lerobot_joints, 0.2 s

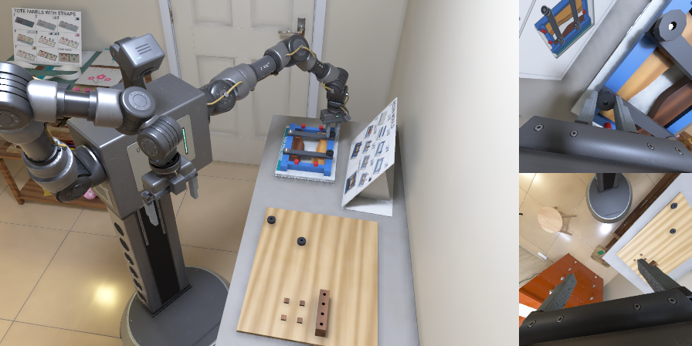R joints 162 16 -125 122 -42 52 -163, 364 -130 494, 0 0 -100, 0 100 0, 110. L joints 35 98 -88 66 -41 25 -142, 155 818 80, 0 -1 -100, -53 -85 0, 29. Torso joints 800. Base. Camera 1041 -512 1282, -52 52 -67, 71 70 -1
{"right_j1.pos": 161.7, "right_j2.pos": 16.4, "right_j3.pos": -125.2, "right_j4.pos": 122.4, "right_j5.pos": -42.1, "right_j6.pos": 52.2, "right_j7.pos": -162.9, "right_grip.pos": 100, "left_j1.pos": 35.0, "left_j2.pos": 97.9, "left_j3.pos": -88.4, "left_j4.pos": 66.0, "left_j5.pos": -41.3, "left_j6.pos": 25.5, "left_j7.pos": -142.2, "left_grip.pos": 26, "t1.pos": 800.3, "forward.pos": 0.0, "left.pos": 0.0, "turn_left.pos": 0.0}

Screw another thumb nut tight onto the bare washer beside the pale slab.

{"right_j1.pos": 161.7, "right_j2.pos": 16.5, "right_j3.pos": -125.3, "right_j4.pos": 122.3, "right_j5.pos": -42.1, "right_j6.pos": 52.2, "right_j7.pos": -162.9, "right_grip.pos": 100, "left_j1.pos": 34.9, "left_j2.pos": 97.9, "left_j3.pos": -88.0, "left_j4.pos": 65.8, "left_j5.pos": -41.7, "left_j6.pos": 25.5, "left_j7.pos": -142.9, "left_grip.pos": 16, "t1.pos": 800.5, "forward.pos": 0.0, "left.pos": 0.0, "turn_left.pos": 0.0}
